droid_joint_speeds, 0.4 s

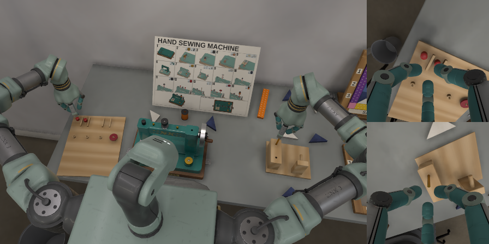R joints 93 61 -93 99 -124 109 -32, 487 -373 157, 0 0 -100, -82 -57 0, 22, tips 0 -19 146, 17 10 146, -16 9 146. L joints 97 58 -113 83 -109 87 -32, 518 435 82, 0 0 -100, 87 -49 0, 22, tips 0 19 146, 16 -10 147, -16 -9 147. Torso joints 409. Base. Camera -129 -91 1047, 56 7 -83, 14 -99 1

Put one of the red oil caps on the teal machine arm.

[0.00, 0.00, 0.00, 0.00, 0.00, 0.00, 0.00, 0.85, 0.000, 0.000, 0.000, 0.000, 0.000, 0.000, 0.000, 0.000, 0.000, -0.05, 0.00, 0.01, -0.05, 0.01, -0.05, -0.02, 0.85, 0.000, 0.000, 0.000, 0.000, 0.000, 0.000, 0.000, 0.000, 0.000, 0.000, 0.000, 0.000, 0.000]
